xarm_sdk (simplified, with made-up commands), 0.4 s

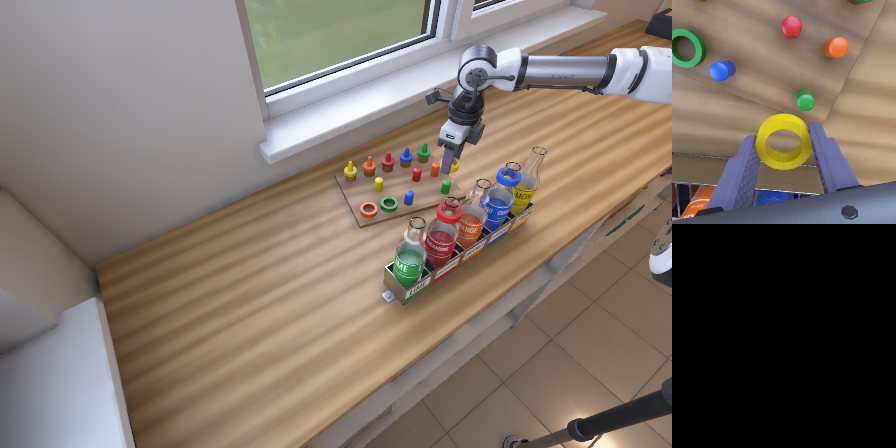R 692 -89 132, 1 0 -100, 42 -91 0, 42. Base. Camera 248 426 661, 59 -28 -76, -47 -88 -4
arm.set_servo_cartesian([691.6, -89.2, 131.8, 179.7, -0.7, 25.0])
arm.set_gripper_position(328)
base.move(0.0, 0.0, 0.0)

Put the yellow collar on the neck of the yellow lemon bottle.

arm.set_servo_cartesian([637.6, -134.6, 200.8, 180.3, -0.3, 22.3])
arm.set_gripper_position(252)
base.move(0.0, 0.1, 0.0)
